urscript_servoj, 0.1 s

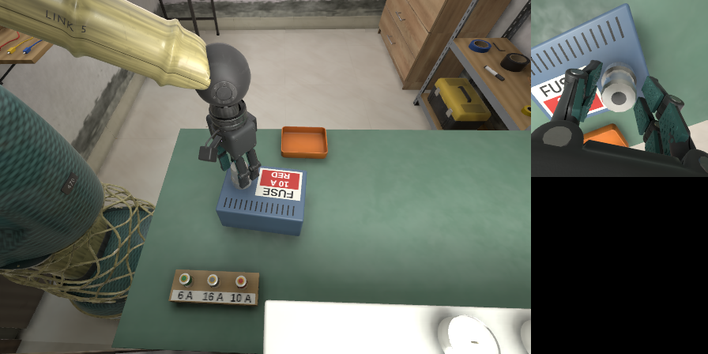R joints 160 -10 14 102 5 -56 148, 687 -15 152, 0 0 -100, -72 69 0, 54. Torso joints 407. Camera 773 -338 599, -5 56 -83, 100 5 -3
servoj([2.7871, -0.1806, 0.2485, 1.7741, 0.0917, -0.9789, 2.5842])
rq_move(133)
set_torso([0.407])

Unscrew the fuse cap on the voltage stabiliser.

servoj([2.7986, -0.2324, 0.1997, 1.7742, 0.1754, -0.9870, 2.7637])
rq_move(224)
